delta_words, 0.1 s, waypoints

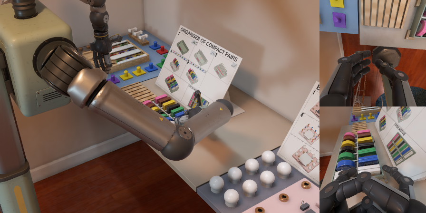R 87 954 1385, -35 53 78, 91 -2 42, 61, tips 0 -48 142, 23 -44 48, 0 31 147, -23 -45 45. L -261 853 1612, 0 100 0, 54 0 -84, 10, tips 0 15 145, 23 -13 147, 0 -13 147, -23 -13 146. Base. Camera 1020, -2 55 84, 100 3 0

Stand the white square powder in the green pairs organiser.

R up 7 tipright 1 open 1t500500500i500500499m500501501r500501499 L right 0 tipaway 0 close 1t500499500i500501499m500501499r500500500 B500500500
